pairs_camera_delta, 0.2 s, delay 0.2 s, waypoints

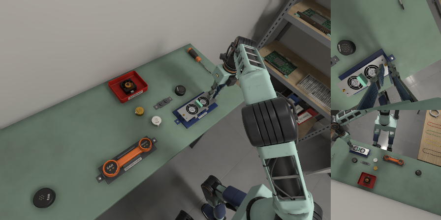R 226 -72 877, -16 52 84, 92 -24 32, 14. Base. Camera 722, 15 -52 -84

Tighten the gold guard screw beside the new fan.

position x=+1 y=-1 z=+1 rotation rx=+4.6 ry=-15.2 rz=-24.8 grip=+1 | base forward=+0 left=+1 turn_left=+0.0
